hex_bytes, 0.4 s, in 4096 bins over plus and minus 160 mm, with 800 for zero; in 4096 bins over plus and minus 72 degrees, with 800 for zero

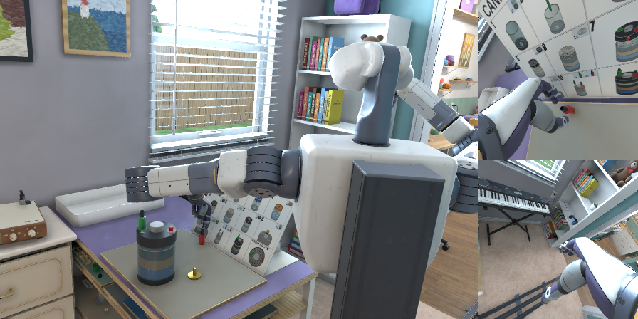R 494 220 1346, 0 100 0, 4 0 100, 96, tips 15 -12 123, 21 106 124, 4 106 125, -13 107 122, -28 104 102. L -99 625 1327, -3 99 -12, -28 -12 -95, 35, tips 16 -22 125, 23 -72 126, 6 -72 125, -10 -40 66, -21 -39 60. Camera 710, 2 26 97, 100 -7 0

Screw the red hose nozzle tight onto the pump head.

7FF8008008008008000008008008008008008008008008008008008008008008008027D1941800800800BD97F57B480080084C80080D841801800800800800800800
